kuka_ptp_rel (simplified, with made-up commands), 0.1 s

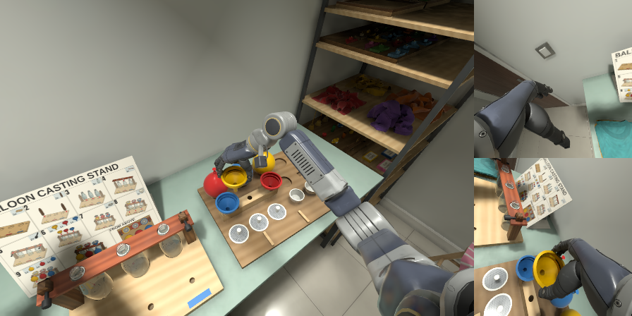R joints 24 54 -50 77 64 -82 -36, 551 -61 1035, 0 0 -100, 37 93 0, 80, tips 15 0 125, 24 95 126, 6 94 125, -10 41 57, -21 40 52. L joints 50 95 64 84 -54 -107 -68, 161 684 1244, 0 -1 -100, -60 -80 0, 96, tips 15 12 123, 21 -106 124, 4 -106 125, -13 -107 122, -28 -104 102. Torso joints 684. Base. Camera 115 -9 1548, 71 -10 -70, -13 -99 0

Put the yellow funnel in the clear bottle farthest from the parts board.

R: PTP_REL {A1 -1.69, A2 1.43, A3 -0.65, A4 1.35, A5 0.68, A6 -0.46, A7 2.52}
R: GRIP(64.9)
R: SET_ring({ring_x -0.6, ring_y 1.2, ring_z -0.9})
R: SET_little({little_x -0.4, little_y 0.8, little_z -1.0})
